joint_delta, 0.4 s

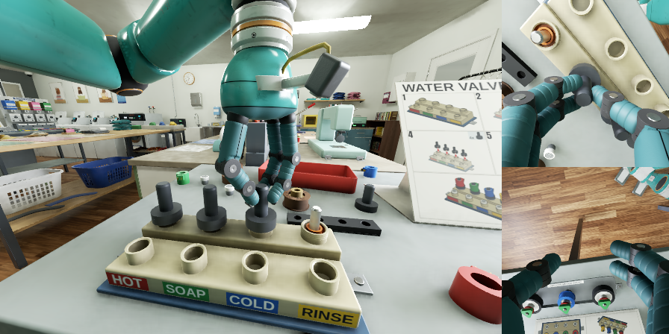R joints 102 89 -65 116 115 -101 -68, 360 -292 243, 1 0 -100, -52 86 0, 49, tips 0 -34 146, 12 33 147, -12 33 147. L joints 69 69 -45 135 -84 100 -105, 311 199 101, 0 -1 -100, -99 10 0, 6, tips 0 13 145, 12 -11 146, -12 -10 146. Torso joints 484. Base. Camera 172 68 187, 66 70 -28, 73 -68 0

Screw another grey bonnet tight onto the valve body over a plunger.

R500499500500500500500501t500499500i500500500m500500500 L486503512499498501001494t500488495i500508497m500510496 B500500500
